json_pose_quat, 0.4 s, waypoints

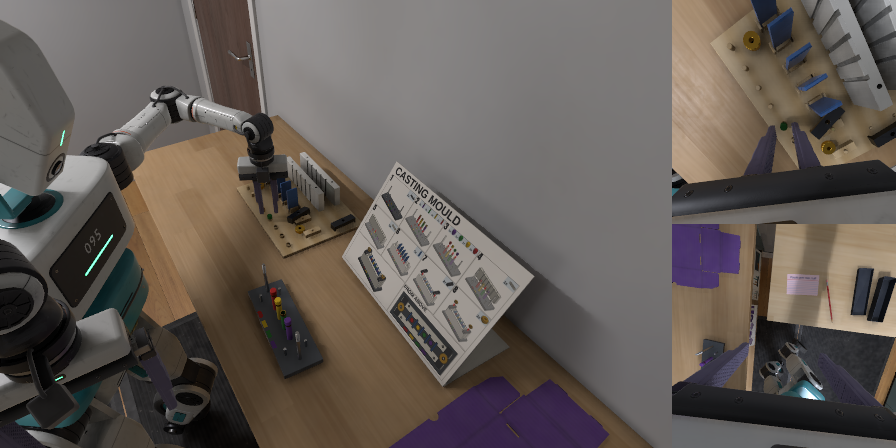R 320 -300 314, 0 0 -100, -82 -57 0, 128. L 353 423 55, 0 0 -100, 99 17 0, 29. Base. Camera 599 -490 822, -4 74 -67, 100 6 0
{"right": {"position": [0.320, -0.300, 0.314], "rotation": [0.001, 0.887, -0.462, 0.000], "gripper": 0.128}, "left": {"position": [0.353, 0.423, 0.055], "rotation": [0.001, 0.644, 0.765, -0.001], "gripper": 0.029}, "base": [0.000, 0.000, 0.000]}

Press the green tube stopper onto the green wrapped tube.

{"right": {"position": [0.320, -0.300, 0.313], "rotation": [0.002, 0.887, -0.462, 0.000]}, "left": {"position": [0.352, 0.423, 0.033]}}
